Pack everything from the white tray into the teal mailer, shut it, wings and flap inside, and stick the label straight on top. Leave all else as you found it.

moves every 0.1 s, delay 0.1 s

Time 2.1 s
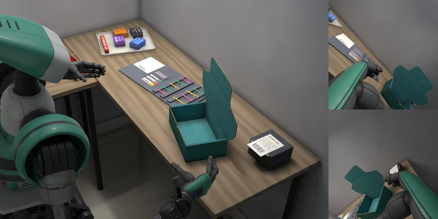C537 R524730482482510598598500518096t515488623i521606624m504606625r487607622l472604602e432762434 L432727604586506450450492414096t515512623i521394624m504394625r487393622l472396602e323742544

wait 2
Li501500500r500511501l500502501
Li502500500m501500500r500542494l502524507
Lm502500500r502563467l506554496
Lr503549448l507560468
Li501500500l504536455
Ll501509466
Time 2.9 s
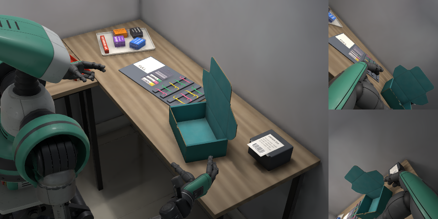C537 R524730482482510598598500518096t515488623i521606624m504606625r487607622l472604602e432762434 L432727604586506450450492414096t515512623i523394624m506394625r490460579l478460585e323742544

Ll500499487
Lr500499495l501500495
Ll501500497
Ri501500500r500489501l500498501
Ri502500500m501500500r500458494l502476507
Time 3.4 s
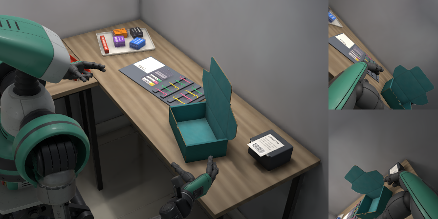C537 R524730482482510598598500518096t515488623i521606624m504606625r487604622l472604603e432762434 L432727604586506450450492414096t515512623i524395624m506394625r490460566l479461560e323742544

Rm502500500r502437467l506446496
Rm502500500r503451448l507440468
Ri501500500l504464455
Rl501491466
Rl500501487
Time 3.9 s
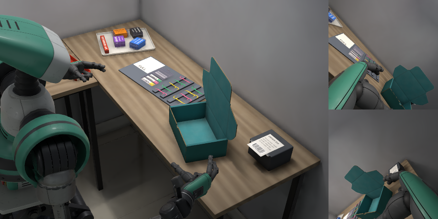C537 R524730482482510598598500518096t515488623i523605624m506606625r490539572l478538569e432762434 L432727604586506450450492414096t515512623i524395624m506394625r490460566l479461560e323742544

Ri500498501r500501495l501501494 Li500502501
R502499499499501500500t500506501i500491501m500494500 L495500503502501502500t500494501i500509501m500506500
R504499496497501499500t500511501i500486501m500488500e503497489 L486500508504502505500t500489501i500514501m500512500
R507498493495502499500t500512501i500488500m500488500e504494479 L475501514507503509500t500488501i500512500m500512500
R510498491493504498500t500512500i500490500m500488500e506493477 L467502518511504512500t500488500i500510500m500512500
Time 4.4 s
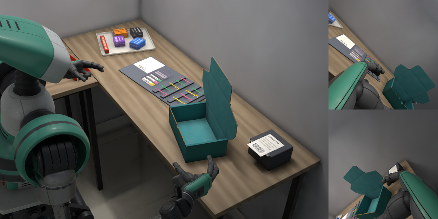C537 R525729481483513598598499518084t515496624i524593626m506597625r490540566l479539560e433761429 L429728606585512448449493414084t515504624i524407626m506403625r490460566l479461560e322740546

R511497490491505498500t500512500i500489500m500488500 L462502521513504514500t500488500i500511500m500512500
R512497490491505498500t500513500i500489500m500488500 L460502523513505514500t500487500i500511500m500512500
R512496490491505498500t500512500i500489500m500488500 L460502523512505514500t500488500i500511500m500512500
R512497490491505497500t500511500i500488500m500488500 L460503523513505515500t500490500i500505500m500505500
R512497490492505497500t500510500i500488500m500488500 L460503522513505515500t500497500i500504500m500505500
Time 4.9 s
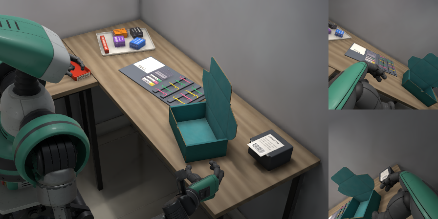C537 R531729476491528596600498510047t515515624i524576626m506578625r490540566l479539560e438759422 L409730617574542448444498417047t515485624i524424626m506422625r490460566l479461560e317733552

R512498491492506497500t500509500i500494500m500495500 L461502522513505515500t500498500
R512498491492506497500t500504500i500497500m500495500 L461502522513505514500t500497499i500504499m500503499l500500499e491483512
R512498491492506497500t500503500m500496500 L461502522513505514500t501487498i499507499m500506499r500500497l500500498
R512498491492507497500t500503499i500497499m500498499 L461503522512505515500t500498500i500501500m500501500r499500500l500499500
R511499492492507496500t501513497i499493498m500494498r500501498l500500498 L461503522513505515500t500503501i500497501r500500501l500500501
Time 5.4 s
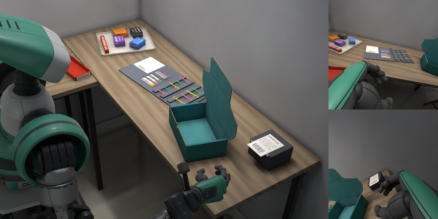C537 R539728470504542590600493499026t515526624i524566626m506567625r490540566l479539560e441756418 L385733630553573457436501423030t516475623i523430625m506428625r490460565l479461559e313725559

R511499493493507496500t500502500i500499500m500499500r500501500l499500500 L461504522513505515500l500500501e502498512
R511500493493507496500t501507498i500497499m500496499r500500499l500500499 L461504521513504515500i500498500e503500511
R511500494493507495500t499495502i501504501m500502501r500500501l500500501 L462503521513504515500e499494509
R511501494493507495500 L462503521513505515500
R512500493494507494500t499495501 L462504521513505515500e500495508
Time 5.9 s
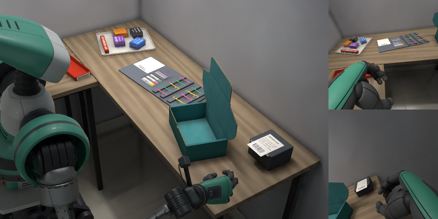C537 R545729467518553583598484488022t515529624i524565625m506565625r490540566l479539559e443756417 L365736642528592472430500429039t515480625i523426626m506426625r490460566l479461560e312722564

R512500493494506494500i500501500 L461504522513505514500e503501508
R511502494495506494500 L461505521513505514500e502499507
R511503494495507494500 L462505521513505515500
R511502493495507493500 L462504521513504515500
R512503492495506493500 L461505521513504515500
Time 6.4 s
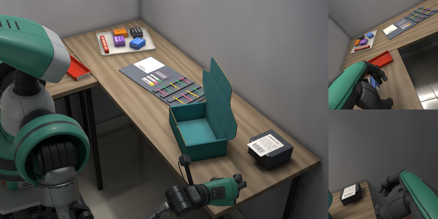C537 R551729463532557576594473480024t515527624i524566625m506566625r490541566l479539559e442756418 L346738652505599491424498435039t515480625i523426626m506426625r490460566l479461560e313721566

R512504492495506493500 L461505521513504515500e503504503
R512504492496506493500 L462505520513505515500e503505503
R510504493496506494500 L468505518511504513500
R507503495497504495500 L475504514508503510500
R504501497 L485501508506502506500
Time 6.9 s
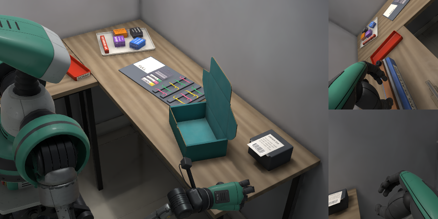C537 R557731459546558567588461474024t515527624i524566625m506566625r490541566l478539559e441758421 L326741663481597512421492439039t515480625i523426626m506426625r490460566l479461560e313721567

R502501498500501499500 L493500503
hold
L501500500
hold
hold
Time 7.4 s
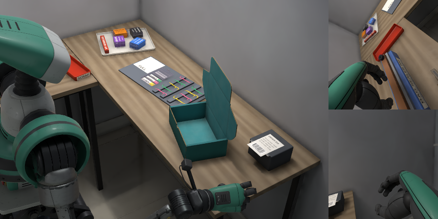C537 R558732459548557567587459473024t515527624i524566625m506566625r490541566l479539559e441758421 L324741665477596516420491440039t515480625i523426626m506426625r490460566l479461560e313721567

B500501499
B502506496
B506515489
B511527481
B515538474
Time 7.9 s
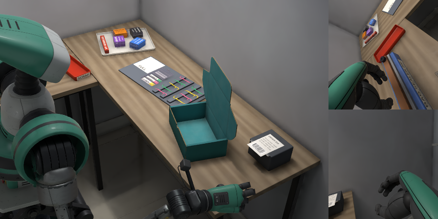C537 R556732459549557566586460470024t515527624i524566625m506566625r490541566l478539559e438758425 L328740671478596517419492442039t515480625i523426626m506426625r490460566l479461560e314721575

B519547468
B522554462
B525559458
B526562455
B528564454
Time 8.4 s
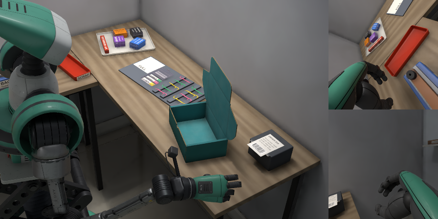C537 R548731467558557558582459459024t515527624i524566625m506566625r490541566l479539559e427758449 L350741709481596519412491454039t515480625i523426626m506426625r490460566l479461560e324721614

B528565454
B527564455
B524559458
B522553462
B519546467
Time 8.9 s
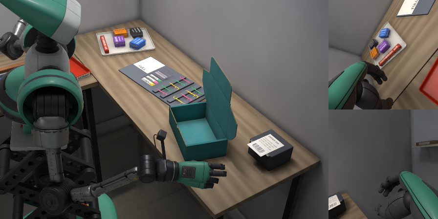C537 R540731478566558548574459447024t515527624i524566625m506566625r490541566l479539559e417758478 L381742747484596522406491468039t515480625i523426626m506426625r490460566l479461560e341721657

R500501497500500500500 B515538473
B511528480
B507517488
hold
hold
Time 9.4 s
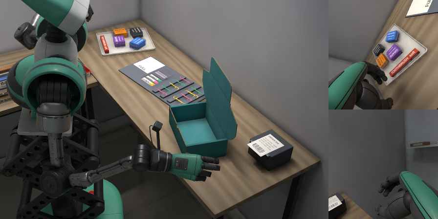C537 R537731483569558544571459443024t515527624i524566625m506566625r490541566l479539559e415758490 L396742761485596522404491474039t515480625i523426626m506426625r490460566l479461560e350721673

hold
hold
hold
hold
hold
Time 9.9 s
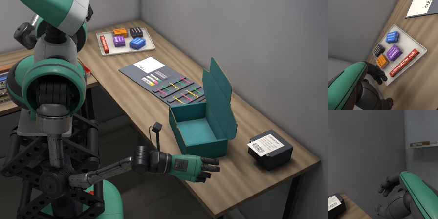C537 R537732482569558544571459443024t515527624i524566625m506566625r490541566l479539559e415758490 L396741760485596523404491474039t515480625i523426626m506426625r490460566l479461560e350721673

hold
hold
hold
L509506500501500500500t500499500i500501500m501501500
L520513499503501499500
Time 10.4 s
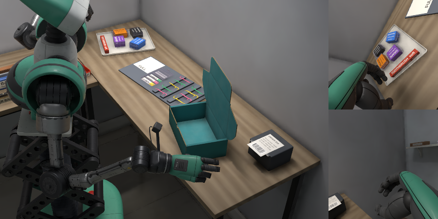C537 R537732482569558544571459443024t515527624i524566625m506566625r490541566l478539559e415758490 L397742760485596523404491474039t515480625i523426626m506426625r490460566l479461560e350721673

L532520498503501499500m500501500
L539524497503501499500
L543526497500500500500
L542526498498500500500
L535521499497500500500
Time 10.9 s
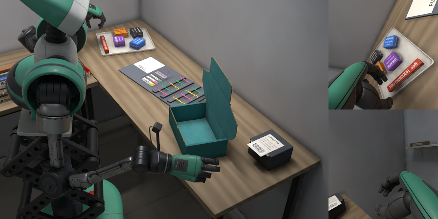C537 R537732482569558544571459443024t515527624i524566625m506566625r490541566l479539559e415758490 L416753759486596525404492475037t515479625i523427625m506427625r490460566l479461560e354726675

L526515499497500500500
L514507499
hold
hold
hold
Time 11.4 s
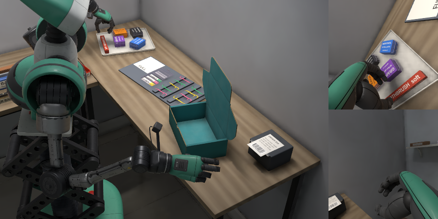C537 R537732482569558544571459443024t515527624i524566625m506566625r490541566l479539559e415758490 L423758758485596523404491475037t515479625i523427625m506427625r490460566l479461560e357726678

hold
L500509501
L501519502500499500500
L501527503
L500527503
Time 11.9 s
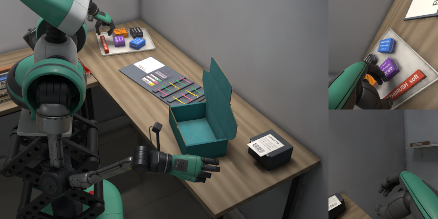C537 R537732482569558544571459443024t515527624i524566625m506566625r490541566l478539559e415758490 L423764759485596523404491474037t515479625i523427625m506427625r490460566l479461560e358728677

L500524502e500503498
L500519501t500497500i500503500m500502500
L500513500t500495500i500505500m500504500
L500509500t500495500i500505500m500505500
L500506500t500496500i500504500m500504500
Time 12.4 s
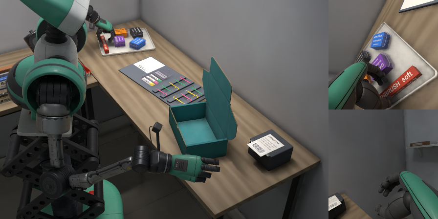C537 R537732482569558544571459443024t515527624i524566625m506566625r490541566l479539559e415758490 L423773759485596523404491474029t515475625i523432626m506431625r490460566l479461560e358729676

L500504500t500491498i500505499m500504499r500500499l500500499
L500502500t500489497i500505498m500504498r500500497l500500498
L500503500t500495498i500502499m500501499l501500497
Lt500505501i500498501m500499501r500500501l500500501
Lt500504502i500497501m500497502
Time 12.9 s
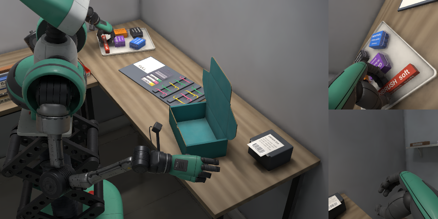C537 R537732482569558544571459443024t515527624i524566625m506566625r490541566l479539559e415758490 L423774759485596523404492474020t515470623i523435625m506434624r490460564l479461558e358730676

Lt501497500i500501500m500501500r500500501l500500501
Lt500501500i501500500m500500501r500500501l500500501
Li501500500
L500501500i500499500
L500504500
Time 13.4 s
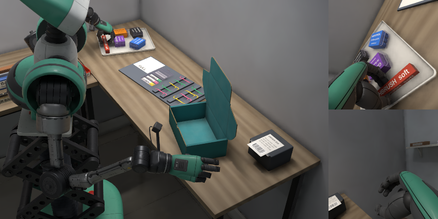C537 R537732482569558544571459443024t515527624i524566625m506566625r490541566l479539559e415758490 L423775759485596523404491474024t515472624i524434625m506433626r490460566l478461560e358730676

L500506500m500500499
L500506500
L500505501
L499499500
Li500499501
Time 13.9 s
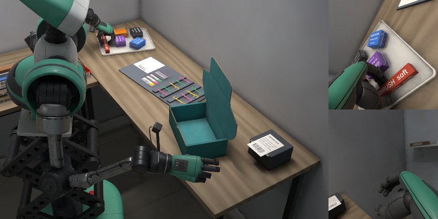C537 R537732481569558544571459442024t515527624i524566625m506566625r490541566l479539559e415758490 L423776759486596523404492474024t515473624i524434625m506434625r490460566l478461560e359730676

hold
hold
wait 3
L500499501
hold
hold
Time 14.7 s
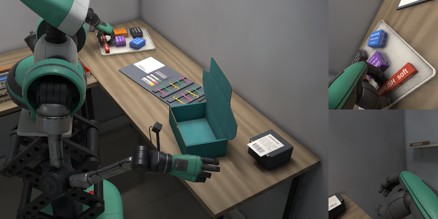C537 R537732482569558544571459443024t515527624i524566625m506566625r490541566l479539559e415758490 L423776760485596523404491474024t515473624i524434626m506433625r490460566l478461560e359730676

hold
Lt500496501i500506500m500504501
hold
Lt500495500i500506500m500505500
Lt500497499i500502499m500502499
Lt501492497i499504498m500503498r500500499l501500499
Lt502486496i499507498m500505498r500500497l501500497
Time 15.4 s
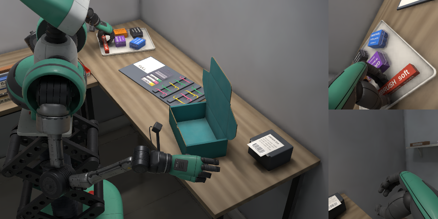C537 R537732482569558544571459443024t515527624i524566625m506566625r490541566l478539559e415758490 L423776760485596523404491474019t515472625i524438626m506437626r490460566l478461560e359730676

Lt502483495i499508497m500507497
Lr500500497l501500497
Lt501485496r500500497l501499497
Lr500500497
Lr500500497l500500498
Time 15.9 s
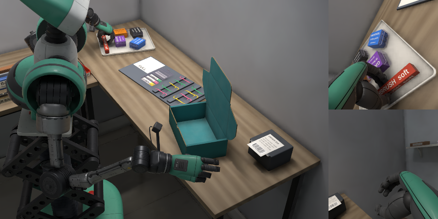C537 R537732482569558544571459443024t515527624i524566625m506566625r490541566l479539559e415758490 L423776760485596523404491474017t515470624i524438625m507437625r490460561l479460555e359730676

Lt502485496r500500497l500500498
hold
L500493500r499499498l500499498
L500480499
L504468496
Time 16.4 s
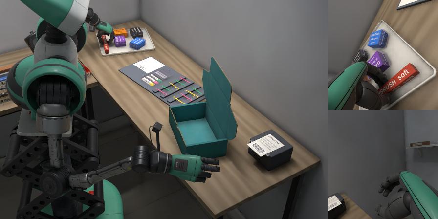C537 R537732482569558544571459443024t515527624i524566625m506566625r490541566l478539559e415758490 L423774760485596523404492474017t515470624i524438625m507437625r490460558l479460552e358729676

L510463490501501499500r500499499l500499499
L521470480501501497500
L532485469501502495500
L540497462501502494500r500498499
L543501460501503493500
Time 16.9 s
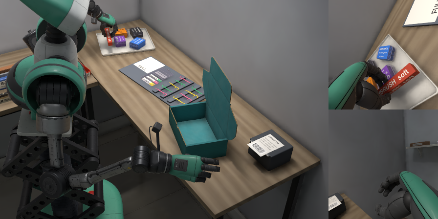C537 R537732482569558544571459443024t515527624i524566625m506566625r490541566l479539559e415758490 L433761750491596525403497476017t515470624i524438625m507437625r490459557l478459551e357730674

L544501460501503492500
L544501461501503492500
L544502461501503493500
L544502461501503493500
L544501461501503493500
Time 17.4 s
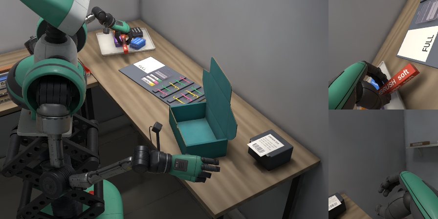C537 R537732482569558544571459443024t515527624i524566625m506566625r490541566l479539559e415758490 L456762730504596527402509481017t515470624i524438625m507437625r490457556l478459551e360736672

L543501461500503493500e512508503
L543501460500503493500
L543501460499503493500
L543500459499504494500
L542500458499504494500
